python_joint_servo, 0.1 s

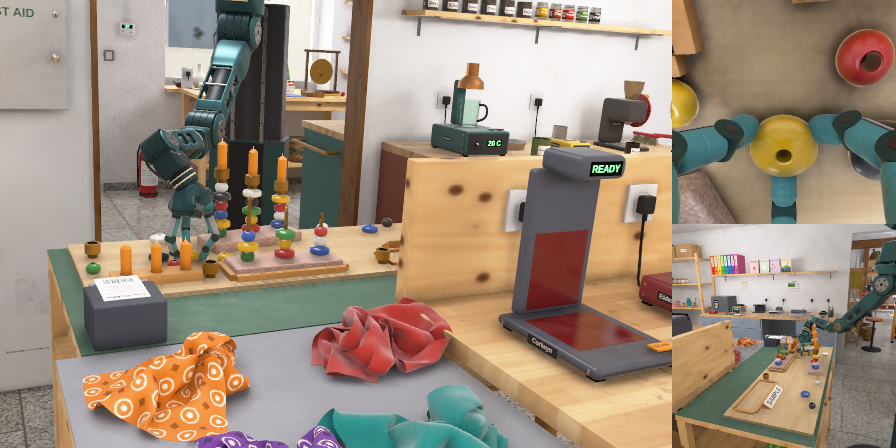R joints 6 40 56 40 -96 91, 589 16 29, 0 0 -100, -5 -100 0, 38, tips 0 -28 152, 23 14 152, -24 14 152. Torso joints 735. Base. Camera 2102 446 525, -96 -7 -26, -9 99 6
arm.servo_j([0.107, 0.693, 0.974, 0.700, -1.683, 1.589])
arm.gripper.move(0.038)
arm.move_thumb(0.000, -0.028, 0.152)
arm.move_index(0.023, 0.014, 0.152)
arm.move_middle(-0.024, 0.014, 0.152)
torso.move(0.735)
base.move(0.000, 0.000, 0.000)

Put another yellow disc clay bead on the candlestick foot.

arm.servo_j([0.107, 0.692, 1.026, 0.705, -1.721, 1.623])
arm.gripper.move(0.024)
arm.move_thumb(0.000, -0.011, 0.145)
arm.move_index(0.002, 0.002, 0.141)
arm.move_middle(-0.003, 0.002, 0.142)
